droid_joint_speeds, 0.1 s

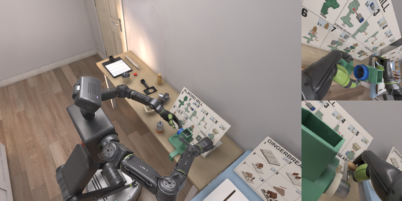R joints -60 106 37 103 8 -24 95, 572 -418 123, 47 -2 -88, 88 -1 47, 0, tips 15 42 122, 16 54 124, 6 46 63, -10 43 56, -22 42 51. L joints 66 9 -75 87 60 -41 126, 495 -214 152, -17 -97 -18, -76 1 65, 68, tips 15 -6 125, 23 -88 126, 6 -88 125, -10 -40 66, -22 -39 60. Torso joints 356. Base. Camera -35 -654 1166, 38 54 -75, 81 -58 0

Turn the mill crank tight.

[-0.14, -0.16, -0.34, 0.25, -1.13, -0.23, 0.95, 1.00, 0.007, -0.022, 0.006, 0.000, 0.000, 0.000, 0.000, 0.000, 0.000, 0.000, 0.000, 0.000, 0.000, 0.000, 0.000, 0.00, 0.02, 0.00, 0.03, 0.00, 0.00, 0.01, 0.29, 0.000, 0.000, 0.000, 0.000, 0.000, 0.000, 0.000, 0.000, 0.000, 0.000, 0.000, 0.000, 0.000, 0.000, 0.000, 0.000, 0.000, 0.000, 0.00]
